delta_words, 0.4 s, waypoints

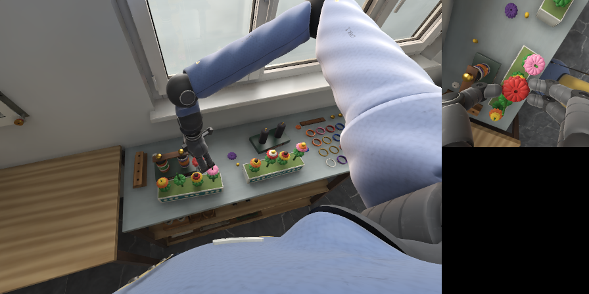R -97 678 397, 0 100 1, 62 1 -78, 45, tips 0 -35 158, 15 32 160, -15 33 160. Base. Head -15 55. Camera 1656, 0 82 57, 100 0 0

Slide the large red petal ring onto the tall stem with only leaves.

R left 89 down 8 near 46 tipnear 1 ccw 1 close 3t500502499i500499499m500499499 B500500500 E501500
